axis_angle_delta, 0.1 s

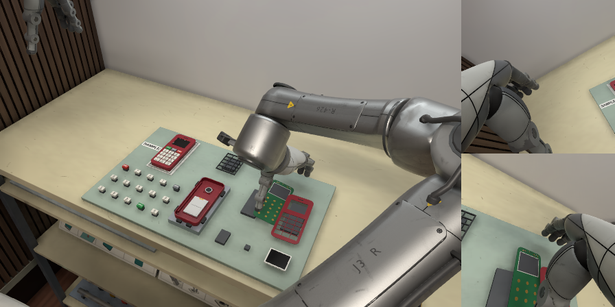R 602 -226 50, 4 3 -100, 91 -42 2, 104, tips 7 -24 126, 25 126 126, 6 126 127, -11 127 123. L 595 262 324, 0 0 -100, -100 0 0, 104, tips 9 10 133, 25 -112 135, 7 -113 135, -11 -113 131. Camera 25 -299 628, 73 23 -65, 32 -95 2

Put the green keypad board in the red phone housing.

right position: 0.4 0.0 0.1; rotation: 0.18 -0.04 -0.98 7.6; thumb: 0.0 0.0 0.0; middle: 0.0 0.0 0.0; ring: 0.0 0.0 0.0
left position: 0.0 0.1 0.0
